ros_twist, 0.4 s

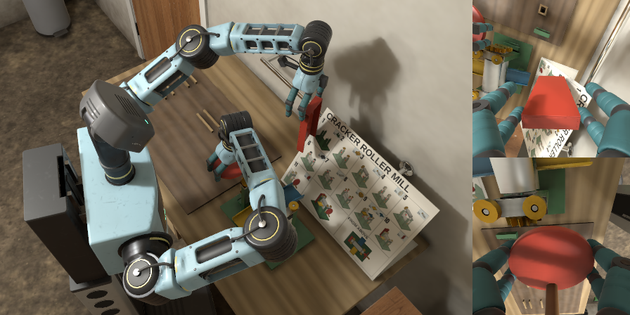R 332 92 1025, -5 17 -98, -96 -29 0, 82, tips 19 -49 131, 19 50 132, -19 52 132, -19 -51 131. L 557 136 1169, 0 0 -100, 77 63 0, 86, tips 19 51 131, 19 -51 131, -19 -43 131, -19 43 131. Base. Camera 157 -621 2119, 15 55 -82, 96 -27 -1

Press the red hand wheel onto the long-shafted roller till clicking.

right_twist: {linear: {x: 0.147, y: -0.155, z: 0.021}, angular: {x: 0.01, y: 0.00, z: -0.50}}
right_gripper: {position: 0.067}
right_thumb: {thumb_x: 0.000, thumb_y: 0.000, thumb_z: 0.000}
right_index: {index_x: 0.000, index_y: 0.000, index_z: 0.000}
right_middle: {middle_x: 0.000, middle_y: 0.000, middle_z: 0.000}
right_ring: {ring_x: 0.000, ring_y: 0.000, ring_z: 0.000}
left_twist: {linear: {x: -0.176, y: -0.008, z: 0.066}, angular: {x: 0.00, y: 0.00, z: -0.27}}
left_gripper: {position: 0.086}
left_thumb: {thumb_x: 0.000, thumb_y: 0.000, thumb_z: 0.000}
left_index: {index_x: 0.000, index_y: 0.000, index_z: 0.000}
left_middle: {middle_x: 0.000, middle_y: 0.000, middle_z: 0.000}
left_ring: {ring_x: 0.000, ring_y: 0.000, ring_z: 0.000}
cmd_vel: {linear: {x: 0.000, y: 0.000}, angular: {z: 0.000}}
